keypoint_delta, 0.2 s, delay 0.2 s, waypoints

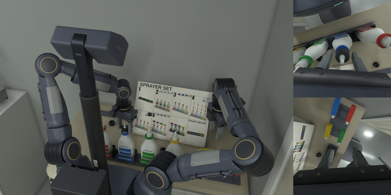R 284 753 832, 0 100 0, 23 0 -97, 52. L -107 838 953, -1 100 -1, -81 0 58, 52. Base. Camera 1891, 0 57 82, 100 1 0

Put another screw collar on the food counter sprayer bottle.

R499500500501500499500500499 L500466502500500499500500499 B500500500
